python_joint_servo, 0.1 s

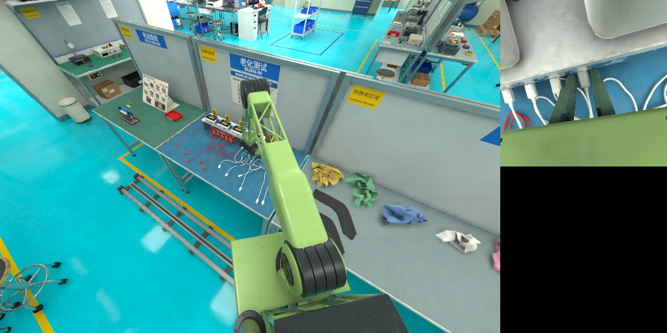R joints -3 75 96 61 -24 -17, 947 -40 32, 36 -33 -87, -69 -73 0, 26. Torso joints 973. Base. Head -10 52. Camera 14 182 1088, 61 -11 -79, -17 -99 0
arm.servo_j([-0.051, 1.307, 1.667, 1.068, -0.414, -0.291])
arm.gripper.move(0.026)
torso.move(0.973)
base.move(0.000, 0.000, 0.000)
head.move(-0.173, 0.907)

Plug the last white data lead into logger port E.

arm.servo_j([-0.066, 1.285, 1.704, 1.024, -0.432, -0.257])
